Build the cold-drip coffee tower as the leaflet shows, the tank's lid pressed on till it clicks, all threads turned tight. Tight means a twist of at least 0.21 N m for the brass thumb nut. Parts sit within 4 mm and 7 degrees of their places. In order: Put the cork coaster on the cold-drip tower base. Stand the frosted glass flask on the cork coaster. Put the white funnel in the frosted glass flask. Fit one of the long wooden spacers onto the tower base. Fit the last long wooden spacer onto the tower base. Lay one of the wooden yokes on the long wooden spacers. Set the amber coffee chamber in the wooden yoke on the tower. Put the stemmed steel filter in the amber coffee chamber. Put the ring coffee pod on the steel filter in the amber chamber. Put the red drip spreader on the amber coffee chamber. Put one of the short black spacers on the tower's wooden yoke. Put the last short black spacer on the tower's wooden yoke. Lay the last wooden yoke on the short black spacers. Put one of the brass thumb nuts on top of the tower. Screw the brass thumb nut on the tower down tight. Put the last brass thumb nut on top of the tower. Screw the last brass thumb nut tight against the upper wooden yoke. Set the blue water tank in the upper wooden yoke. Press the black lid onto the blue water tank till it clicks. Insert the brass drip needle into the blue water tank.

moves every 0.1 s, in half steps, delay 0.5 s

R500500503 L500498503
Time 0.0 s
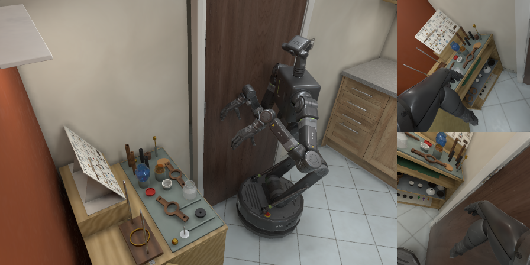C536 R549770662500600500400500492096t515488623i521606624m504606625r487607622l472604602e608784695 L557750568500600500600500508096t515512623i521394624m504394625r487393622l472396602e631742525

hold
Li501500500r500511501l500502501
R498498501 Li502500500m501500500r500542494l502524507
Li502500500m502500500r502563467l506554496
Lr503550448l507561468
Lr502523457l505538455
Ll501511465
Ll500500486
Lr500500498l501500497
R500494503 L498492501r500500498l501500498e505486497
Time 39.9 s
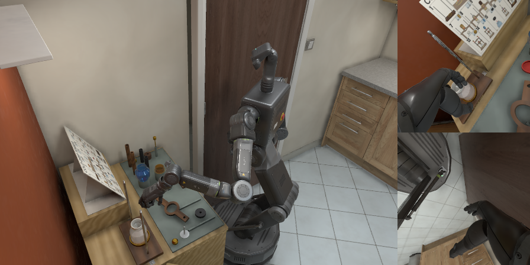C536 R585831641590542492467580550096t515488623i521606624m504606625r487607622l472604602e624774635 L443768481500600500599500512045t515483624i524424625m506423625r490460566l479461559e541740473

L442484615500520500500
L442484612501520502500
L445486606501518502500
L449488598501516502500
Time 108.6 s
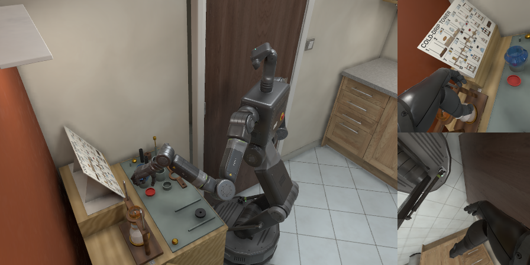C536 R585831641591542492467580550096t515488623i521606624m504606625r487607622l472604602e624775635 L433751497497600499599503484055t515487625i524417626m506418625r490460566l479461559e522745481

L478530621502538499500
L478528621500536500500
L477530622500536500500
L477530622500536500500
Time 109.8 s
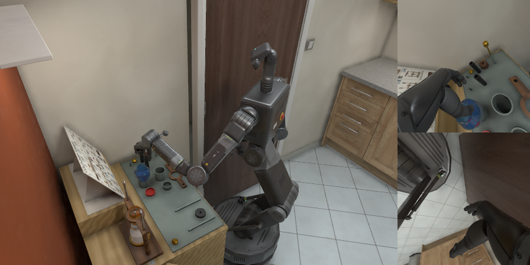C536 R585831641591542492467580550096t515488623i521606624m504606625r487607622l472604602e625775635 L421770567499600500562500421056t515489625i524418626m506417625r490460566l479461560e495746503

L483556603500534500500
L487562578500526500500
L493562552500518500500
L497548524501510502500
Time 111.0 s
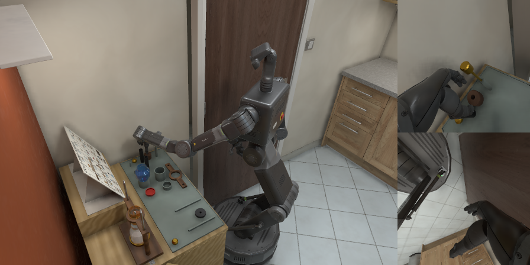C536 R584831641591542492468580550096t515488623i521606624m504606625r487607622l472604602e624775635 L413794611500600500517500401056t515489625i524418626m506417625r490460566l479461560e480741548

L504498499
hold
L502498499
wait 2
L500506500500506500500t500497500i500501500m500501500r500500499
L500518500500512500500t500493500i500503500m500503500r500500497l500500498
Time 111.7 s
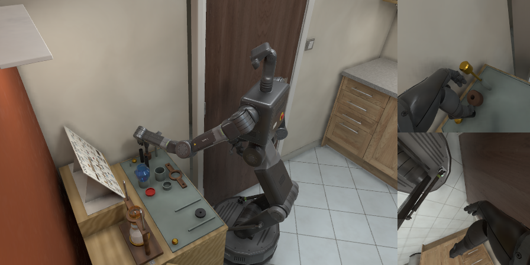C536 R584831641591542492468580550096t515488623i521606624m504606625r487607622l472604602e624775635 L413794611500600500517500401056t515489625i524418626m506417625r490460566l479461560e480742548

L502534499500514500500t500499500i500501500m500501500r499500500l501500500
L500544500500510500500t500502500r500500501
L500540500l500500501
L501530502t500497500i500503500m500503500
L503516500t500491500i500509500m500509500
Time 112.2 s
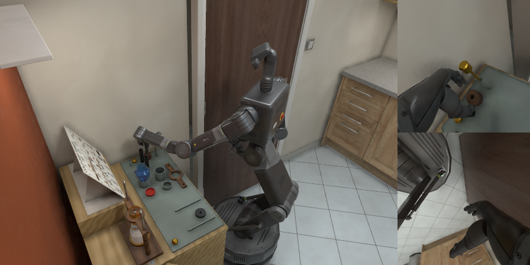C536 R584831641591542492468580550096t515488623i521606624m504606625r487607622l472604602e624775635 L413794610500600500516500401056t515488625i524418626m506418625r490460566l479461560e480742548

Lt500488500i500512500m500512500
L500500500t500488500i500513500m500512500
Lt500499500i500501500m500500499
Lt501493498i499501499m500500499r500500499l500500499
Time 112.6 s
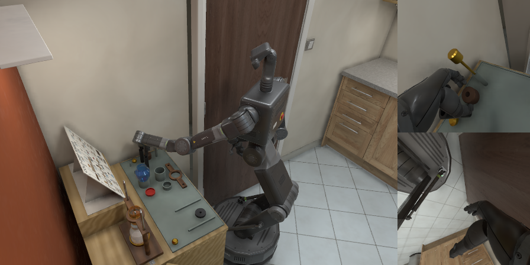C536 R584832641591542492468580550096t515488623i521606624m504606625r487607622l472604602e624775635 L413802610501600500509500400054t515487625i524419626m506419625r490460566l479461560e479739552

Lt501488497i499502498m500502498r500500497l501500497
Lt501487497i499505498m500505498
Li499507499m500507499r500500497l501499497
Lm500507499r500500497l501500497
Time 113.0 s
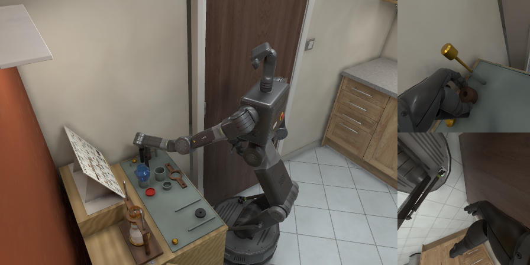C536 R584831641591542492468580550096t515488623i521606624m504606625r487607622l472604602e624775635 L413804610500600500509500400039t515482625i524428626m506427626r490460566l478461560e479739553

Ll500500498
Lr500500497l500500498
L503494500
L503484500r500500497l500499498
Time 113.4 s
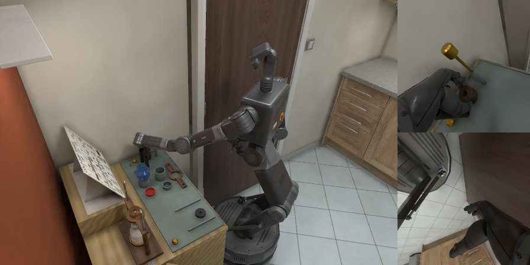C536 R584832641591542492468580550096t515488623i521606624m504606625r487607622l472604602e624775635 L413804610500600500509500400039t515480624i524426625m506425625r490460564l479461557e479739554

L500472500
L500448500
L501424502t500488498r499499499l500499498
L503398500
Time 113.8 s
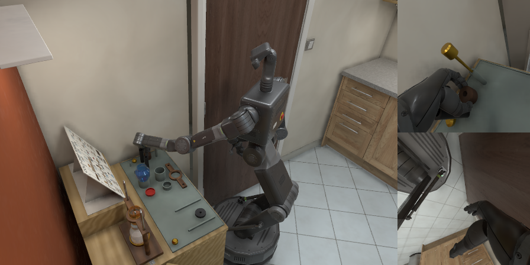C536 R584831641591542492468580550096t515488623i521606624m504606625r487607622l472604602e624775635 L413804610500600500509500400039t515480624i524427626m506426625r491460561l479460555e479739554

L502384499
L503378498r500499499
L503376493500498500500
L508378480500494500500
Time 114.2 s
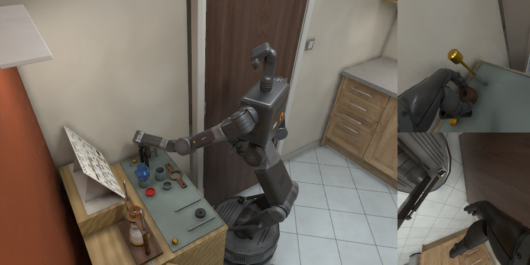C536 R584832641591542492468580550096t515488623i521606624m504606625r487607622l472604602e624775635 L413799610500600500509500400039t515480624i524427626m506426625r491460558l479460553e479740551

L512382465500492500500r500498499
L517394444499486498500
L523408425499482498500
L527432407499478498500
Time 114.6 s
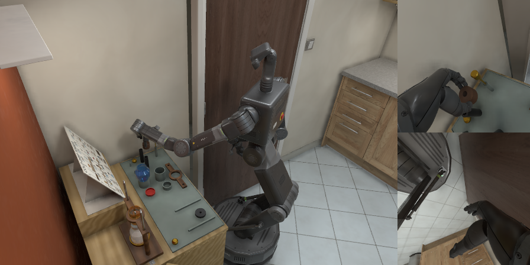C536 R584831641591542492468580550096t515488623i521606624m504606625r487607622l472604602e624775635 L413778610500600500509500400039t515480624i524427626m506426625r490459557l478459551e477738546

L532450396500476500500
L531470389500474500500
L534482385500472500500
L534490385500472497500
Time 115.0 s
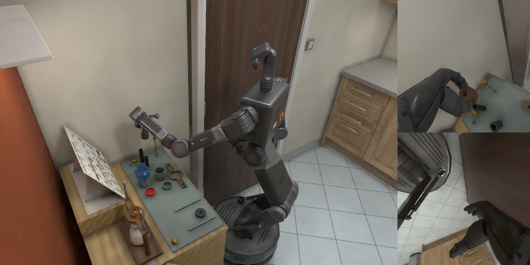C536 R584832641591542492468580550096t515488623i521606624m504606625r487607622l472604602e624775635 L415756603500600500514500401039t515480624i524427626m506426625r490457556l478459551e475734539

L534492385499472498500
L534492385499472498500
L534492385499472498500
L534492385499472498500
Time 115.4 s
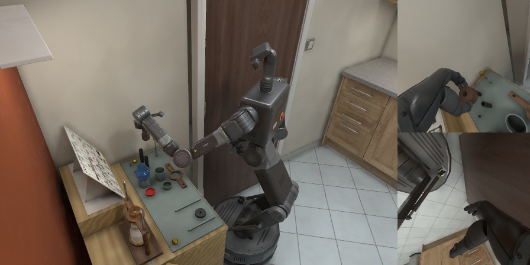C536 R584831641591542492468580550096t515488623i521606624m504606625r487607622l472604602e624775635 L421745583499600500530500405039t515480624i524427626m506426625r490457556l478459551e479735521

L532494384499472498500
L532494384499472498500
L531494385499472498500e564524466
L531494385499470498500
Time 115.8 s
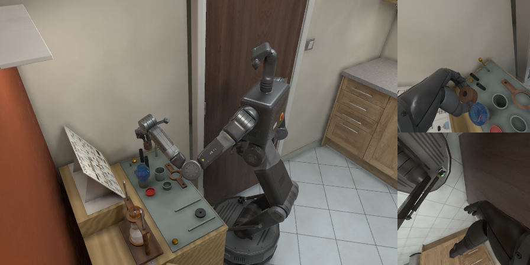C536 R585831641591542492468580550096t515488623i521606624m504606625r487607622l472604602e625775635 L427744561500600500548500412039t515480624i524427626m506426625r490457556l478459551e489737501

L532496384499470498500
L532496384499472498500
L531496382499472498500e554512479
L527496383499470498500e552500473
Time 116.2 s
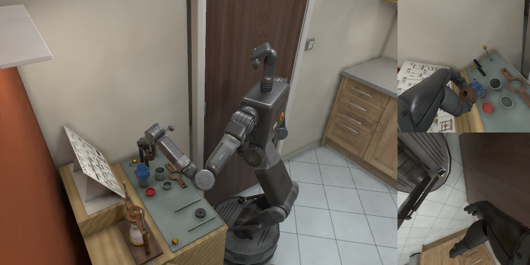C536 R585831641591542492467580550096t515488623i521606624m504606625r487607622l472604602e625775635 L434742538500600500564500423039t515480624i524427626m506426625r490457556l478459551e503737487

L522496383499466498500e545498477
L514496385499462498500
L504496389499460498500
L491498401499458498500
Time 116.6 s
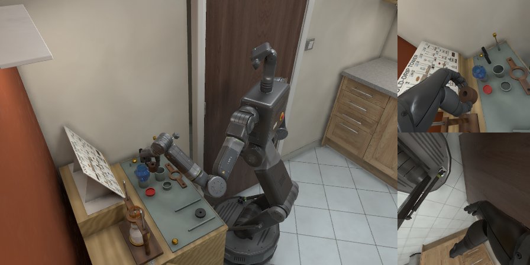C536 R585831641591542492467580550096t515488623i521606624m504606625r487607622l472604602e625774635 L440741515500600501578501437039t515480624i524427626m506426625r490457556l478459551e514743483

L478498415497458500500
L466498431497458500500
L456500445499458498500
L447502457500458500500
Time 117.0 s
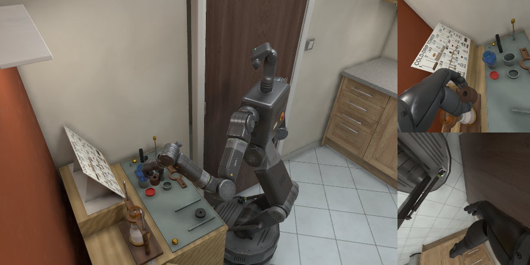C536 R585831641591542492467580550096t515488623i521606624m504606625r487607622l472604602e624774635 L445740492500600501590501456039t515480624i524427626m506426625r490457556l478459551e522743479

L443504465498456501500
L442508467498458501500
L446514470498458501500
L458524476500464500500
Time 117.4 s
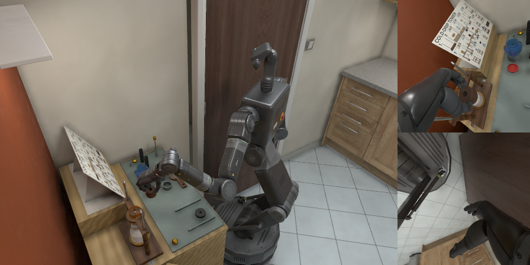C536 R585831641591542492467580550096t515488623i521606624m504606625r487607622l472604602e624774635 L442739474500600500598500482039t515480624i524427626m506426625r490457556l478459551e522741478

L471530486500474500500
L485524496498486501500
L494512502498494501500
hold
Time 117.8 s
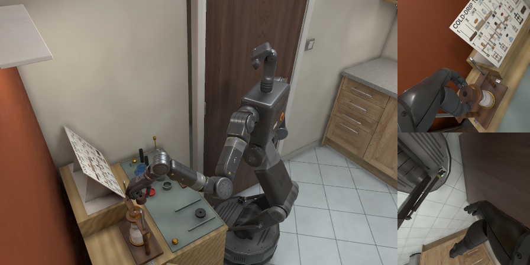C536 R585831641591542492467580550096t515488623i521606624m504606625r487607622l472604602e624774635 L432740466500600500599500510039t515480624i524427626m506426625r490457556l478459551e518737477

hold
L500498503
hold
hold
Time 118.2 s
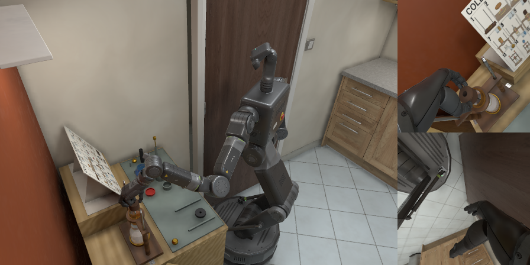C536 R585831641591542492467580550096t515488623i521606624m504606625r487607622l472604602e625774635 L425746462500600500596500529039t515480624i524427626m506426625r490457556l478459551e515736478

hold
hold
L499498506
L497498507
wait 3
L500506503
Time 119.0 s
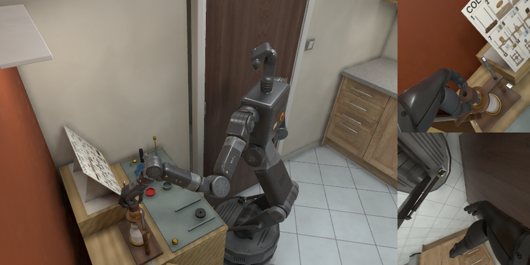C536 R585831641591542492467580550096t515488623i521606624m504606625r487607622l472604602e625774635 L425746461500600500596500530039t515480624i524427626m506426625r490457556l478459551e515736478

L501514504
L501522504
L498522504
L498524504
L500524503
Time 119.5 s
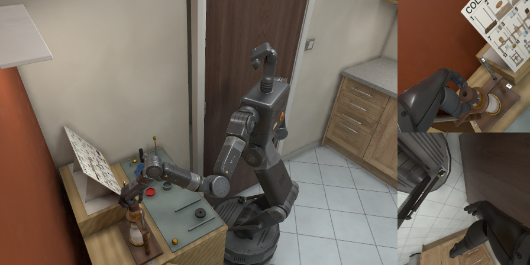C536 R585831641591542492467580550096t515488623i521606624m504606625r487607622l472604602e624774635 L425746462500600500596500530039t515480624i524427626m506426625r490457556l478459551e515736478

L500522503
L500516503
L500510503i500506499m500507497
hold
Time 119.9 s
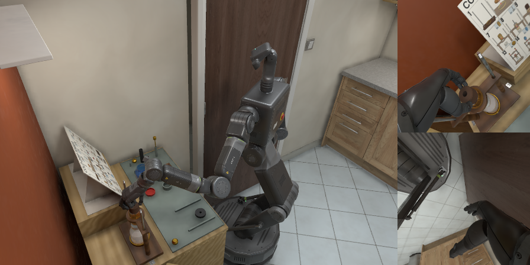C536 R585831641591542492467580550096t515488623i521606624m504606625r487607622l472604602e624774635 L425750462500600500596500530039t515480624i524427626m506426625r490457556l478459551e516738479

hold
hold
L500496503t500491499i499504499m500505499
L500494503t500497500i500501500m500502500
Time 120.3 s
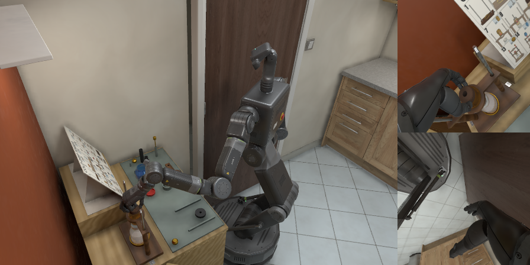C536 R585831641591542492467580550096t515488623i521606624m504606625r487607622l472604602e624774635 L425755462500600500596500530039t515480624i524427626m506426625r490457556l478459551e517740480

Lt500501500i500499500m500499500
L500494503
L500486503i500499500m500499500
L501474504t500501500i500498500m500498500
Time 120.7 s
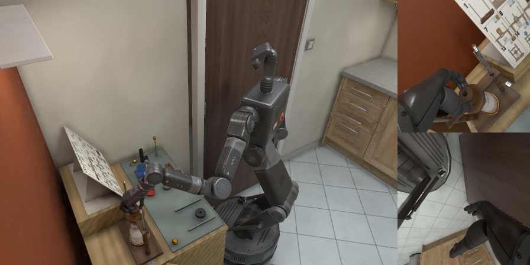C536 R585831641591542492467580550096t515488623i521606624m504606625r487607622l472604602e624774635 L425755462500600500596500530039t515480624i524428626m506427625r490457556l478459551e518741480

L510462510t500504500i500495500m500495500
L523460518t500510500i500489500m500490500r500501502l501502503
L540472533499502498500t500514500i500485500m500485500r500502506l500502505e524510495
L554490548499504498500i499488500m500489500r500502504l500501504e536524502
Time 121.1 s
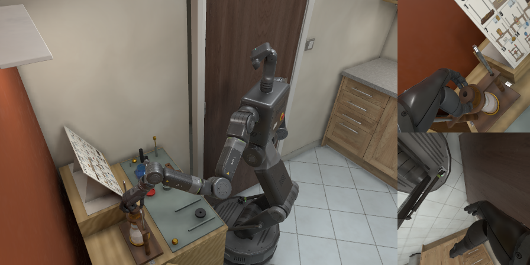C536 R585831641591542492467580550096t515488623i521606624m504606625r487607622l472604602e624774635 L425755462500600500596500530042t515482624i524426626m506425625r490457556l478459551e517740480

L548514571499506498500r500503504l500500502e538536512
L531534591r500502504l500500502e531540520
L508552605500506500500
L493558608
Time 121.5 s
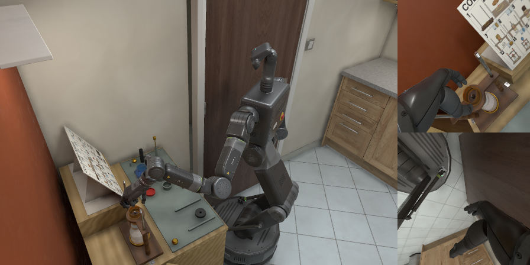C536 R585831641591542492467580550096t515488623i521606624m504606625r487607622l472604602e624774635 L428748464499600500596501530056t515489625i524418626m506417625r490458557l479460552e517739479

L483560608502506499500r500499501l501500502
L482560606r500499501
L483560608502506499500r500499501
L483560608r500500501l500500501
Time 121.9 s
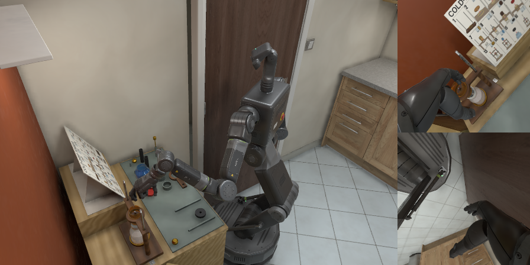C536 R585831641591542492467580550096t515488623i521606624m504606625r487607622l472604602e625774635 L436752478500600499596501527074t515497624i523409626m506409625r490461563l478461556e524745481

L483560608500506500500r500500501l500500501
L484562605
L484566605501506502500
L485568599501506502500
